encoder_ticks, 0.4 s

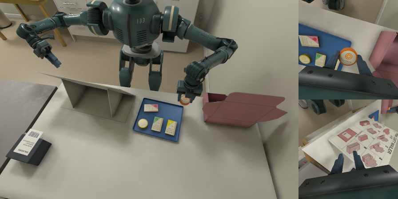R joints 131 112 -115 113 -59 83 -159, 332 -392 179, 31 64 -70, 11 71 69, 30. L joints 67 70 -59 111 86 -101 39, 409 346 117, 1 -1 -100, -2 100 -1, 53. Torso joints 330. Base. Camera 843 241 738, -54 -11 -83, -18 98 -1
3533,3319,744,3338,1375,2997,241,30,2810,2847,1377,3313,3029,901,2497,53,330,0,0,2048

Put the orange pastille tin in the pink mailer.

3534,3319,744,3338,1374,2997,241,30,2762,3001,1400,3206,3055,955,2257,43,330,0,0,2048
